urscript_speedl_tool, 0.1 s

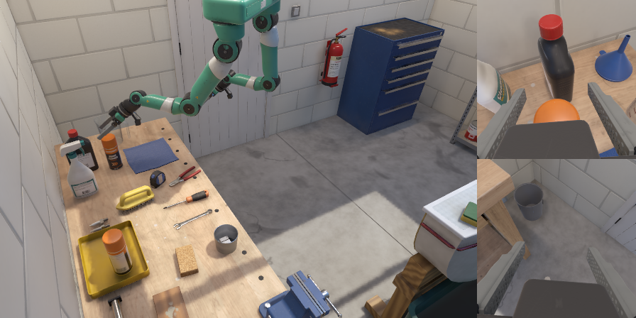R -193 940 1756, -60 75 28, 42 0 91, 80. L -622 833 1261, -77 61 -18, -23 0 97, 80. Base. Camera 1038, 0 62 79, 100 0 0

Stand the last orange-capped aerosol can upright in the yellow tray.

speedl(in_tool([0.000, 0.000, 0.000, 0.00, 0.00, 0.00]), a=5) # right
rq_move(0) # right
speedl(in_tool([-0.072, -0.013, 0.049, -0.01, -0.27, -0.02]), a=5) # left
rq_move(0) # left
set_base([0.000, 0.000, 0.00])
